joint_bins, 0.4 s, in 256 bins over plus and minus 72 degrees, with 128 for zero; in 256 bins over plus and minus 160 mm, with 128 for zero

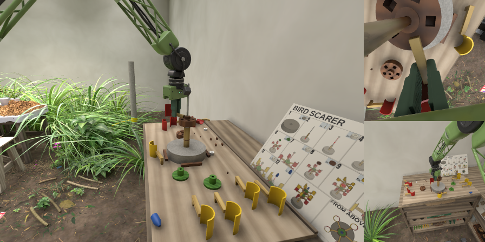R joints 7 36 101 0 43 69, 849 -93 172, 0 0 -100, -97 -24 0, 11. Torso joints 591. Base. Camera 433 -738 413, 54 78 -32, 83 -56 3

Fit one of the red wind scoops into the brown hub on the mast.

128 128 128 128 128 128 63 128 128 128 128
